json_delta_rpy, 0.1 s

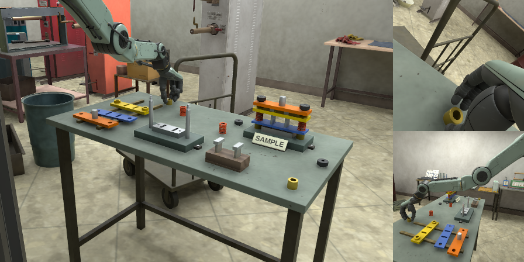R 508 622 28, 0 0 -100, 74 68 0, 34, tips 20 30 148, 30 83 150, 8 84 149, -13 48 79. Base. Camera 218 -998 507, 24 90 -36, 97 -24 4

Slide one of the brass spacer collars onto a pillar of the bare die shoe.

{"arm": {"grip": 0.35}}
